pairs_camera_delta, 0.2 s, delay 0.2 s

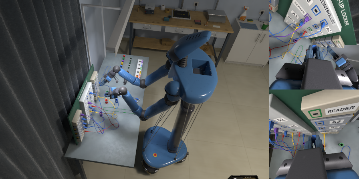R -328 -56 2004, -69 63 37, -6 -56 83, 15. L -254 47 1818, -70 16 70, -11 -99 12, 15. Base. Camera 1686, 5 -70 -71

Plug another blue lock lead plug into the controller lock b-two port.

R: position x=-17 y=+23 z=+26 rotation rx=+9.5 ry=+6.4 rz=+7.2 grip=-15 | L: position x=-44 y=+57 z=+89 rotation rx=-15.1 ry=+3.6 rz=+3.8 grip=-15 | base forward=+0 left=+0 turn_left=+0.0
